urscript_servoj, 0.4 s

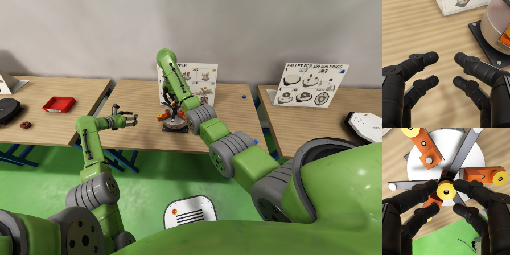R joints -17 57 9 47 61 -148 -147, 662 -24 198, 0 0 -100, -72 -70 0, 19, tips 18 -18 146, 18 17 146, -18 17 146, -18 -18 146. L joints 20 -16 96 11 67 -77 44, 641 230 141, 61 -46 -64, -60 -80 0, 19, tips 18 18 147, 18 -18 147, -18 -18 147, -18 18 146. Torso joints 759. Base. Camera 104 -13 743, 55 -12 -83, -21 -98 0
servoj([-0.2893, 0.9928, 0.1522, 0.8249, 1.0560, -2.5895, -2.5703]) # right
rq_move(217) # right
set_thumb([0.018, -0.018, 0.146]) # right
set_index([0.018, 0.017, 0.146]) # right
set_middle([-0.018, 0.017, 0.146]) # right
set_ring([-0.018, -0.018, 0.146]) # right
servoj([0.3506, -0.2819, 1.6718, 0.1862, 1.1700, -1.3499, 0.7740]) # left
rq_move(216) # left
set_thumb([0.018, 0.018, 0.147]) # left
set_index([0.018, -0.018, 0.147]) # left
set_middle([-0.018, -0.018, 0.147]) # left
set_ring([-0.018, 0.018, 0.146]) # left
set_torso([0.759])
set_base([0.000, 0.000, 0.0000])

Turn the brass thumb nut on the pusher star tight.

servoj([-0.2896, 0.9833, 0.1089, 0.8452, 0.9912, -2.5113, -2.6321]) # right
rq_move(242) # right
set_thumb([0.018, -0.011, 0.146]) # right
set_index([0.018, 0.010, 0.146]) # right
set_middle([-0.018, 0.010, 0.145]) # right
set_ring([-0.018, -0.011, 0.145]) # right
rq_move(215) # left
set_middle([-0.018, -0.018, 0.146]) # left
set_base([0.000, 0.000, -0.0004])
